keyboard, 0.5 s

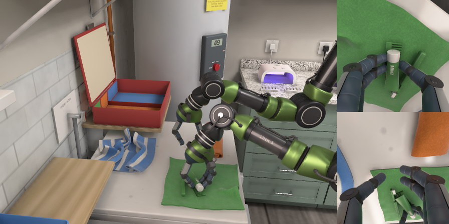R 77 553 930, 0 100 0, 99 0 -13, 25, tips 0 -22 145, 12 21 147, -12 20 147. L 98 598 753, 0 100 0, -96 0 -28, 19, tips 0 18 145, 12 -18 147, -12 -17 147. Base. Camera 628, 0 42 91, 100 -1 0

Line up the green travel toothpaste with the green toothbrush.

L> z7 thumb 0 12 3 index 0 -11 2 middle 0 -12 3
